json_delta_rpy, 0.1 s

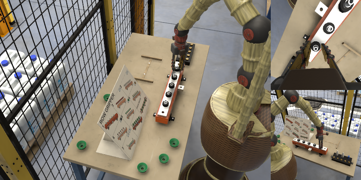R 494 -154 936, 1 0 -100, 56 83 0, 38. Base. Camera -142 1054 2136, 44 -54 -72, -79 -61 -2

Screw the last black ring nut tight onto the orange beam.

{"arm": {"position": {"x": 0.1, "y": 0.4, "z": -0.3}, "grip": 0.17}}
